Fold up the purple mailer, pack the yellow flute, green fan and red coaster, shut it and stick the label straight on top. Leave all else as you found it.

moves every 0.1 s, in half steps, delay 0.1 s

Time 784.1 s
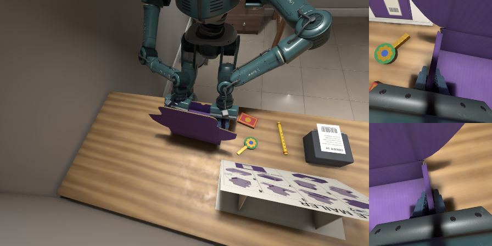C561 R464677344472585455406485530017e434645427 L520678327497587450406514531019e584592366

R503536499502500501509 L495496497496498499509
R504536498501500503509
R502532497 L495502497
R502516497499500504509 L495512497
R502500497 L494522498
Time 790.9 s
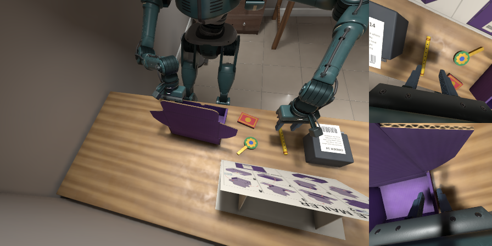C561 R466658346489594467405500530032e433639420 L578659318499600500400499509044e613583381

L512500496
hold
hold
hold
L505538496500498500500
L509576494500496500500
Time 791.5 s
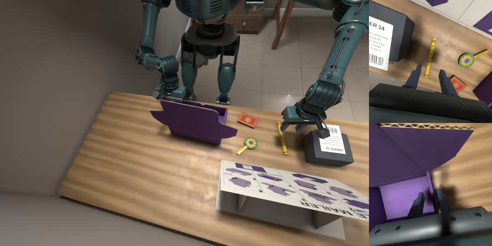C561 R466658346489594468405500530032e433639420 L580659317500600500400500509044e614583381

L508592496501496498500
L502584497500496500500
L500560500
L500532500
hold
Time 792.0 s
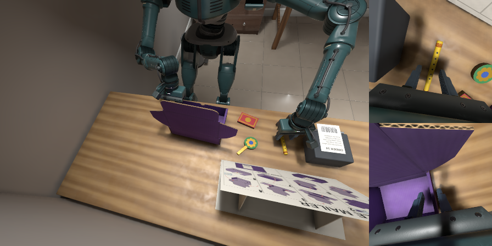C561 R466658346489594468405500530032e433639420 L582679316500600500400500505044e609592378

L500502500
L500500500500500500465
hold
hold
hold
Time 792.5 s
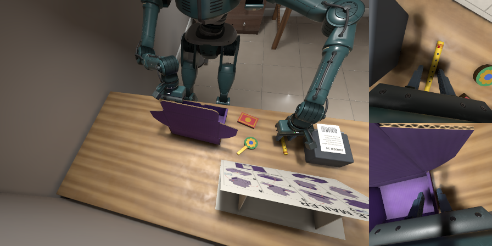C561 R466658346489594468405500530032e433639420 L582680316500600500400500505032e609593378

hold
hold
hold
hold
R465484527 L484456506500492500500e508470503
R429470553e437506539 L464414514500482500500
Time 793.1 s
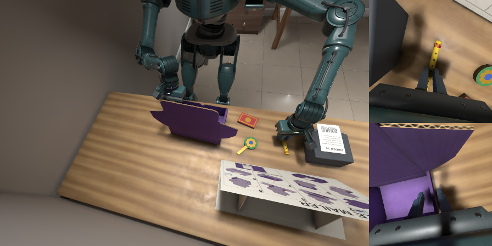C561 R466658346489594468405500530032e433639420 L582680316500600500400500505012e609593378

R411472570e408494553 L435412528500468500500
R408482573500500500500e385472561 L411438538500454500500
R407488572e371450571 L398458542501448498500
R412488568e386444574 L396464542502446501500
R445492545e436466551 L394466544502446501500
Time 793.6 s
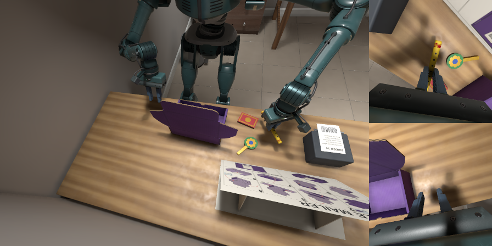C561 R446652361490594467405500530032e407634434 L566663322500600499402500478012e608582377

Re480490518 L394466544502446501500
L394468541500448500500
L393472543500446500500
L392478544500446500500
L390488543502446501500e422486475
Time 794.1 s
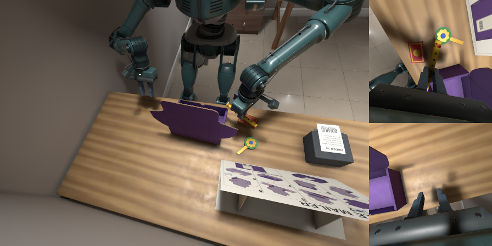C561 R437651368490594468405500530032e399630441 L534653335501600500428500431012e595576371

L388500542502446501500e415488478
L390508540500450500500e409496481
L391514542500464500500e405504486
L396516538499480502500e411508492
L435512523499492502500
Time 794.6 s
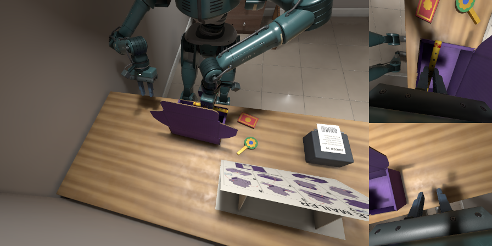C561 R437651368490594468405500530032e399630441 L504653346501600500465501406012e572574366

L477504509
hold
hold
hold
hold
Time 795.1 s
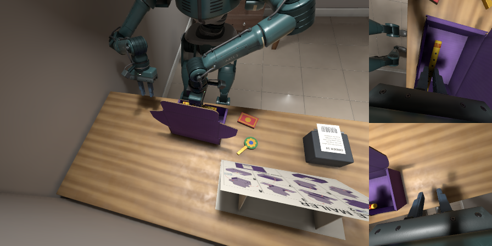C561 R437651368490594468405500530032e400630441 L496655349500600500468500405012e564575365

hold
L504498498
hold
hold
hold
L499530502
